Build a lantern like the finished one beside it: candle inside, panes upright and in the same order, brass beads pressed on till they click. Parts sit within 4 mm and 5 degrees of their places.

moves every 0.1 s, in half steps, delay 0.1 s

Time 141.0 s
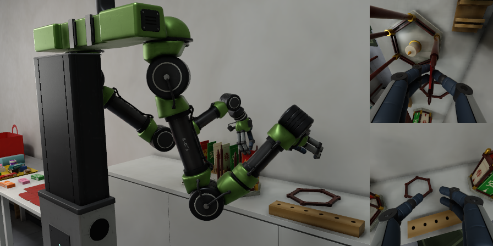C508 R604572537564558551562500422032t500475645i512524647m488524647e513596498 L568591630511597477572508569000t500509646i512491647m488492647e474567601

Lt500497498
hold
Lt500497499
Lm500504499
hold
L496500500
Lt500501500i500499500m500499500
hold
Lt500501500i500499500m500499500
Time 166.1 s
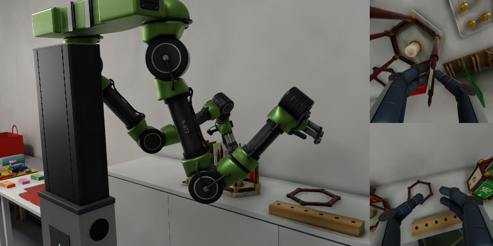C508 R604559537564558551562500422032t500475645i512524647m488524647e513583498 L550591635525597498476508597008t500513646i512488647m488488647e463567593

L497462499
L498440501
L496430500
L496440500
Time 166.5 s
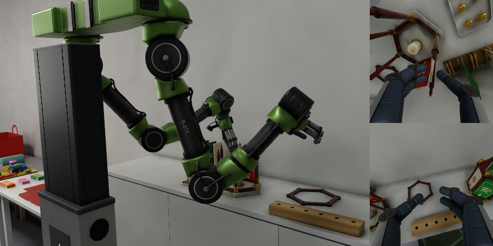C508 R604559537564558551562500422032t500475645i512524647m488524647e513583498 L550584635526597498476508597019t500519646i512482647m488482647e465565594

L496462500
hold
hold
hold
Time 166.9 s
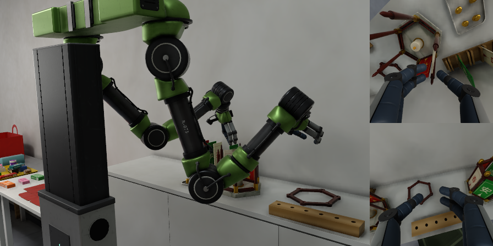C508 R604559537564558551562500422032t500475645i512524647m488524647e513583498 L550579635525597498476508597020t500519646i512482647m488482647e467564594

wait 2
L497498499i500501500m500501500
Lt500508500i500492500m500492500
Lt500515500i500486500m500486500
Lt500520500i500483500m500478500
Lt500522500i500478500m500473499
Lt500528499i500476500m500472499
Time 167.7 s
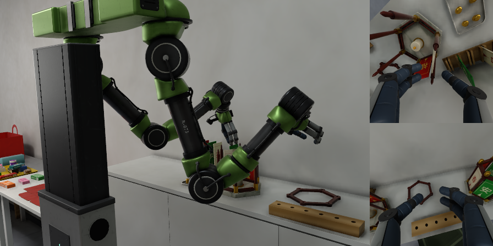C508 R604559537564558551562500422032t500475645i512524647m488524647e513583498 L550579635525597498476508597052t500536646i512468647m488466647e467564594

Lt500529499i500468499m500472499
Lt500527500i500474500m500479501
Lt500516500i500484500
L494496505502498499500t500499500i500506499m500507499
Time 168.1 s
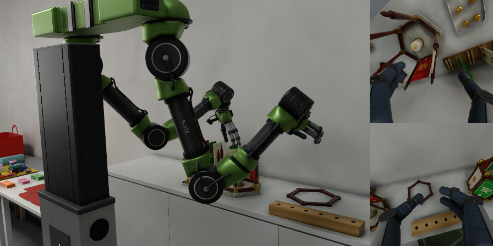C508 R604559537564558551562500422032t500475645i512524647m488524647e513583498 L550579635525597498476508597121t500571646i512433648m488433647e467564594

L491486527512494497500t500489499i500510499m500509499
L485478552517488498500t500490499i500509499m500508499
L476474578513488509500t500491499i500510499m500510499
L466478599503486521500t500489500i500511500m500511500
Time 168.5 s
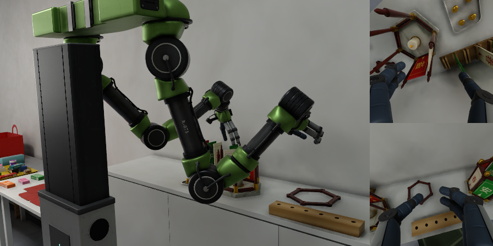C508 R604559537564558551562500422032t500475645i512524647m488524647e513583498 L549578638526596503474504596105t500563646i512442647m488441647e467564595

L454492620493478523500t500488500i500511500m500511500
L446506635488470517500t500488500i500512500m500512500
L438516643492462506500t500489500i500512500m500512500
L434520648501458497500t500488500i500512500m500512500
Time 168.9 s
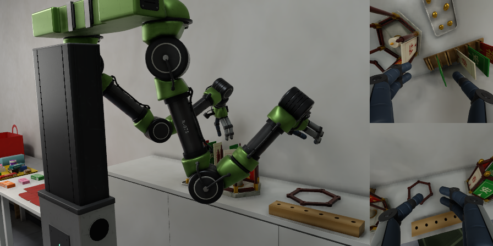C508 R604559537564558551562500422032t500475645i512524647m488524647e513583498 L542577659515599504461502592074t500548646i512457647m488456647e470556607

L430522645506456495500t500488500i500512500m500512500
L427520642508456494500t500488500i500512500m500512500
L424514637507458492500t500488500i500512500m500512500
L424510628506464490500t500488500i500512500m500512500
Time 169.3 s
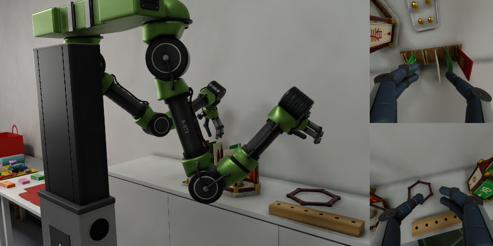C508 R604559537564558551562500422032t500475645i512524647m488524647e513583498 L533580680515598509442502581049t500535646i512469647m488469647e468554615

L433514604506472490500t500487500i500506500m500506500
L448518576505482491500t500494500i500505500m500506500
L467516543505490496500i500501500m500501500
L483508519t500495498i500506499m500505499
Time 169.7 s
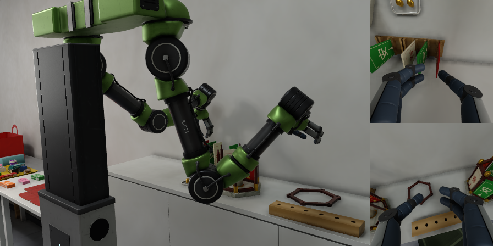C508 R604559537564558551562500422032t500475645i512524647m488524647e513583498 L522583700519597515428503570024t500521646i512480647m488480647e462553624

L494500505502498499500t500498499i500502499m500502499
Lt500492497i500506498m500506498
L497498499t500500501i500499501m500500501
Li500498501m500499501
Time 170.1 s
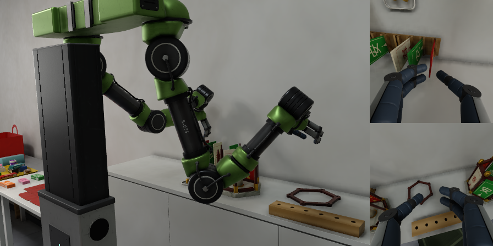C508 R604559537564558551562500422032t500475645i512524647m488524647e513583498 L521583701519597516427503569015t500516644i512485646m488484646e462553624

hold
hold
L501522502500502500500
L505544502
